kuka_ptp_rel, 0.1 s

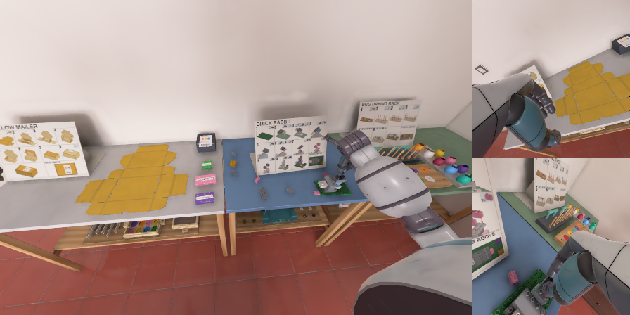R joints 11 49 16 109 13 -103 79, 500 -690 117, 0 0 -100, 8 -100 0, 3, tips 22 40 153, 25 71 155, 9 56 79. L joints 119 90 -91 121 75 -66 34, 589 478 393, 1 0 -100, -100 0 -1, 36, tips 21 -30 154, 30 -86 154, 5 -87 154. Torso joints 513. Base. Camera 170 -27 710, 69 -23 -69, -32 -95 0

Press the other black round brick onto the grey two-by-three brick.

R: PTP_REL {A1 -0.17, A2 -0.08, A3 0.06, A4 0.05, A5 -0.06, A6 0.09, A7 0.03}
R: GRIP(0.0)
